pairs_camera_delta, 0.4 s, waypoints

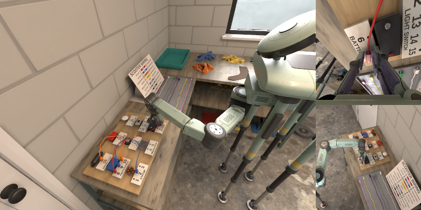R 19 122 1023, 21 60 77, -78 -37 51, 20. Base. Camera 812, -5 -76 -64

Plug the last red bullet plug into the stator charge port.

grip=-13 | base forward=+0 left=+0 turn_left=+0.0
